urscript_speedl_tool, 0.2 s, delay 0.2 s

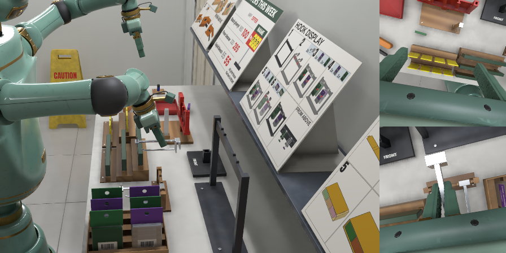R -58 659 1258, 41 91 6, 14 0 -99, 7. L -163 493 1684, 25 97 3, 14 0 -99, 110. Base. Camera 856, 2 43 90, 100 -4 0

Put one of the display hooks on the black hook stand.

speedl(in_tool([0.124, 0.054, -0.053, 0.00, 0.00, 0.00]), a=5) # right
rq_move(255) # right
speedl(in_tool([0.000, 0.000, 0.000, 0.00, 0.00, 0.00]), a=5) # left
rq_move(0) # left
set_base([0.000, 0.000, 0.00])
